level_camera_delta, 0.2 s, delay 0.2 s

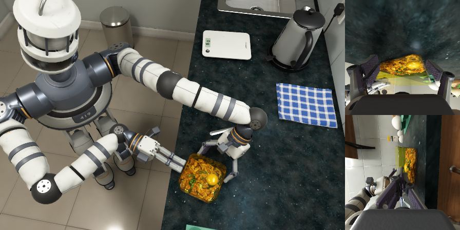R 26 814 291, 89 14 -44, -13 99 6, 0. L 145 837 296, -43 84 -32, 61 1 -80, 110. Camera 1766, 0 86 51, 100 0 0

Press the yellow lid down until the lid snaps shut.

R500500500 L500500500500500500499
